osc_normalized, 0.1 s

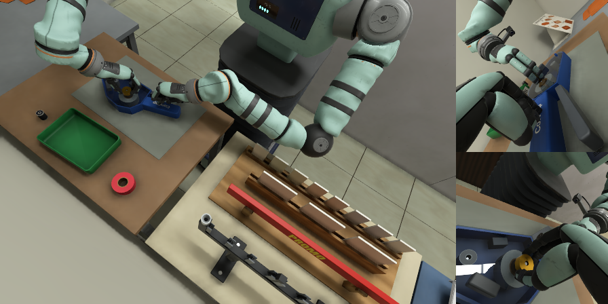R 463 -242 902, 0 1 -100, -74 67 1, 18, tips 14 24 104, 20 55 106, 5 53 104. L 427 -148 890, 23 -37 -90, -48 76 -43, 0, tips 18 -37 67, 14 -43 105, 5 -37 62. Base. Camera 719 196 1483, -43 -15 -89, -57 81 14

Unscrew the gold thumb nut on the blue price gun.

[0.000, 0.000, 0.000, 0.004, 0.012, -0.213, 0.52, 0.000, 0.000, 0.000, 0.000, 0.000, 0.000, 0.000, 0.000, 0.000, -0.001, 0.002, 0.001, 0.000, 0.000, 0.000, 1.00, 0.000, 0.000, 0.000, 0.000, 0.000, 0.000, 0.000, 0.000, 0.000, 0.000, 0.000, 0.000]
